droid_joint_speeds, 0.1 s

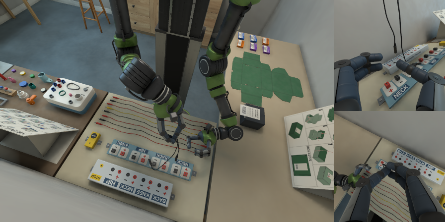R joints -33 6 120 41 -92 90, 464 115 323, 47 33 -82, 57 -82 0, 0, tips 0 -6 146, 12 2 147, -12 2 147. L joints 41 -11 73 72 -104 -56, 424 210 140, 82 -55 15, -45 -79 -41, 26, tips 0 22 130, 12 -21 130, -12 -21 131. Torso joints 760. Base. Camera 664 124 810, -52 -10 -85, -28 96 6

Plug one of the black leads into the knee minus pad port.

[0.00, 0.00, 0.00, 0.00, 0.00, 0.00, 1.00, 0.000, 0.000, 0.000, 0.000, 0.000, 0.000, 0.000, 0.000, 0.000, -0.43, 0.29, -0.66, 0.53, 0.06, -0.15, 0.79, 0.000, 0.000, 0.000, 0.000, 0.000, 0.000, 0.000, 0.000, 0.000, 0.000, 0.000, 0.000, 0.00]
